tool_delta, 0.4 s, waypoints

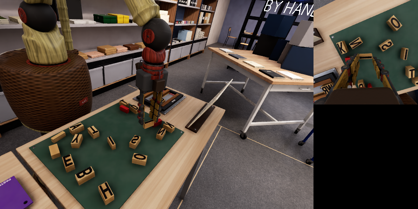R 8 345 458, 0 100 -1, -80 0 -59, 41. Base. Camera 411, 6 53 84, 99 -12 0

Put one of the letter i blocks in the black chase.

R436410484500500560496 B500500500
